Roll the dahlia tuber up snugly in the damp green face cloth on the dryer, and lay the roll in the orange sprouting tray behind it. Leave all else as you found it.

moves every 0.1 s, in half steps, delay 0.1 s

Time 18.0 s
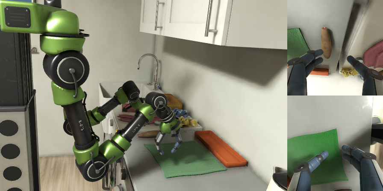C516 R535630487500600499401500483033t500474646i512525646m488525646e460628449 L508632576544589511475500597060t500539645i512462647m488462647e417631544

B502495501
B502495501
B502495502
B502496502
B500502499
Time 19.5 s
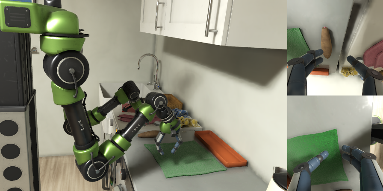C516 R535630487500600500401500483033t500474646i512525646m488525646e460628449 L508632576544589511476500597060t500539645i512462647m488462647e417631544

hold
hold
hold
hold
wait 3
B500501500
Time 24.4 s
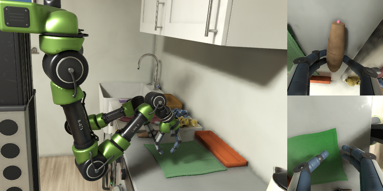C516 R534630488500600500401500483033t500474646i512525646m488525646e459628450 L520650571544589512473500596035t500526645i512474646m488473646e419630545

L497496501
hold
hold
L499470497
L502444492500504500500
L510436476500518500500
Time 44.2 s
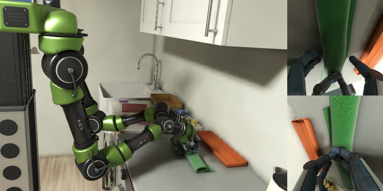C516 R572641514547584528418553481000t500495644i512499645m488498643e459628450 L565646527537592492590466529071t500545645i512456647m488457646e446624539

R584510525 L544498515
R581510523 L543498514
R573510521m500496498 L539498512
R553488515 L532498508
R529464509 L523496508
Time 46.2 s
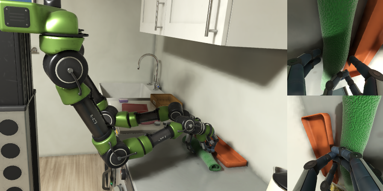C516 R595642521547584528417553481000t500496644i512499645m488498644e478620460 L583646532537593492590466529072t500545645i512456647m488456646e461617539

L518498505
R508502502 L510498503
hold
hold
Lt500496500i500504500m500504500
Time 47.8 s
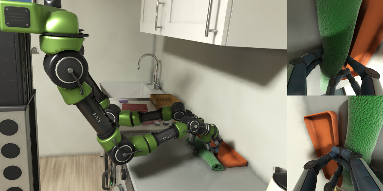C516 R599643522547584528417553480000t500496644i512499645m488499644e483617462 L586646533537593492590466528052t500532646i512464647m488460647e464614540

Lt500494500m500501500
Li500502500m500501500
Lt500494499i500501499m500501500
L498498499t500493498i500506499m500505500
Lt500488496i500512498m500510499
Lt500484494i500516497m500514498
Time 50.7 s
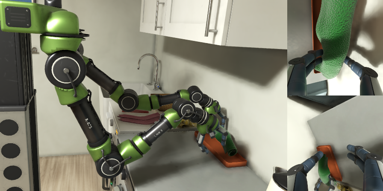C516 R582618482541590517409542496060t500461645i512538647m488538647e475624449 L609627552539591488588467534046t500526645i512464647m488461646e485594548

L497496501
hold
hold
hold
hold
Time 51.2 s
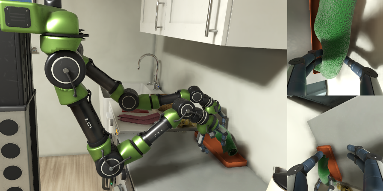C516 R582618482541590517409542496060t500461645i512538647m488538647e475624449 L609627552539591488588467534046t500526645i512464647m488461646e486594548

hold
hold
hold
hold
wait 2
L500520500
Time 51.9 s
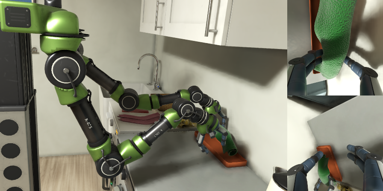C516 R582618482541590517409542496060t500461645i512538647m488538647e475623449 L609627552539591488588467534046t500526645i512464647m488461646e486594548

L504546502
L505566503
L504570505500498500500
L501560503
L497546501
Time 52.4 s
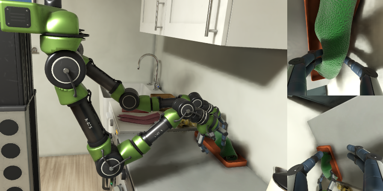C516 R582618482541590517409542496060t500461645i512538647m488538647e475623449 L610638553539591488588467535046t500526645i512464647m488461646e486593548

L492532498
L488524498
L489514499
hold
L496500500
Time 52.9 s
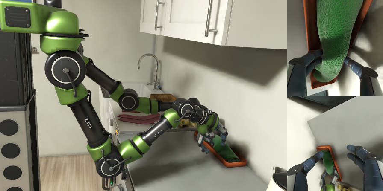C516 R582618482541590517409542496060t500461645i512538647m488538647e475624449 L609644553539591488587467535046t500526645i512464647m488461646e485594548

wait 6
L496496500
hold
hold
hold
L497498501
Lt500492498i500511498m500510499
Lt500502500i500505499m500506500
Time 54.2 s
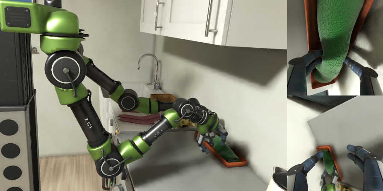C516 R582618482541590517409542496060t500461645i512538647m488538647e475623449 L609644553539591488587467535046t500526645i512464647m488461646e485595548

Lt500509501i500501500m500504500
Lt500509500
Lt500507500m500503500
L496496500t500505500m500503500
L496492500t500502500
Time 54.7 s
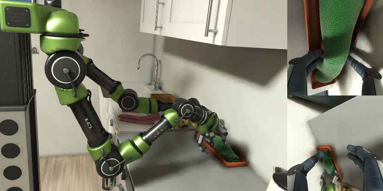C516 R582618482541590517409542496060t500461645i512538647m488538647e475623449 L609644553539591488587467535056t500537645i512464647m488463647e485595548

L494488499t500502500i500498500m500499500
L494482499t500501500
L494478499t500503500i500495500m500495500
L488462498t500504500i500495500m500495500
L480446496
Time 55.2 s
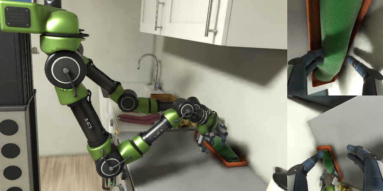C516 R582618482541590517409542496060t500461645i512538647m488538647e475623449 L609642553540591488587467535060t500540646i512462647m488463647e484595548

L462436498m500497500
L446434503503498499500
L425440512505494498500m500499500
L405448522509490496500
L389454529511486497500
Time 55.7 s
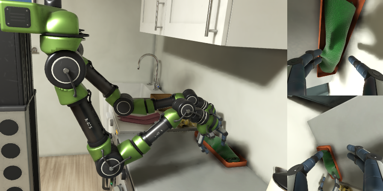C516 R582618482541590517409542496060t500461645i512538647m488538647e475623449 L601631553540591490587465536067t500543645i512459647m488458647e478602548

L380456533514484496500
L375458535514484496500
L380462533514484496500
L412472525510488498500
L450484514
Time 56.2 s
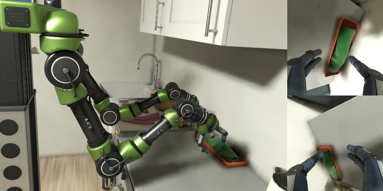C516 R582618482541590517409542496060t500461645i512538647m488538647e475623449 L579622559544590502582459541067t500543645i512459647m488458647e462616547

hold
hold
hold
hold
hold
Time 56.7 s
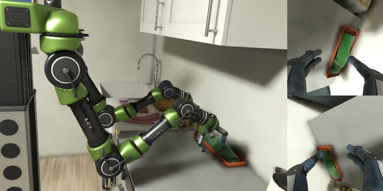C516 R582618482541590517409542496060t500461645i512538647m488538647e475623449 L573620561544590505580458542067t500543645i512459647m488458647e458618547

hold
L497498501
hold
hold
hold
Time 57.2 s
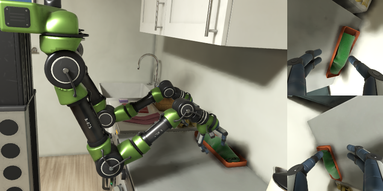C516 R582618482541590517409542496060t500461645i512538647m488538647e475623449 L573620561544590505580458542067t500543645i512459647m488458647e458618547

hold
hold
hold
hold
hold
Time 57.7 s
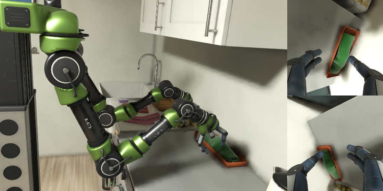C516 R582618482541590517409542496060t500461645i512538647m488538647e475623449 L573620561544590505580458542067t500543645i512459647m488458647e458618547

done
